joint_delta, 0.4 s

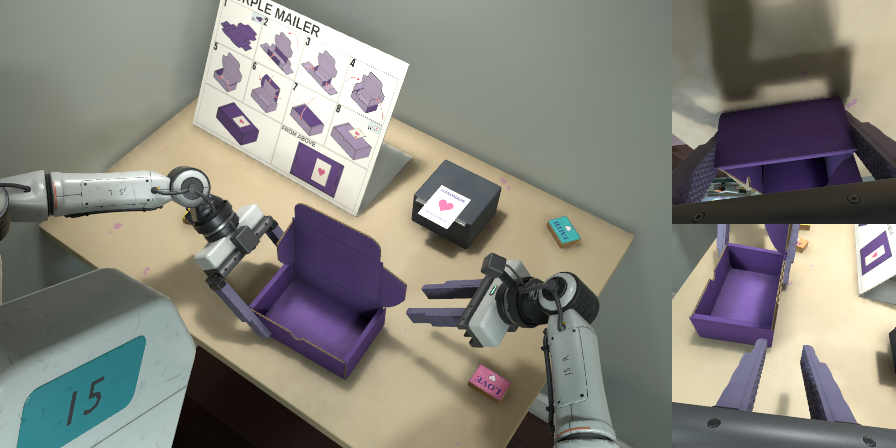R joints 105 37 -110 66 -27 67 -76, 579 -103 96, 0 76 -65, 100 1 1, 40. L joints 110 46 -121 91 -36 53 -70, 504 115 18, 0 -66 -75, 100 -1 0, 120. Torso joints 197. Base. Camera -15 -336 1087, 52 34 -78, 54 -84 -1

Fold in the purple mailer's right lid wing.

R500486505533494456536500 L499500501499501501498495
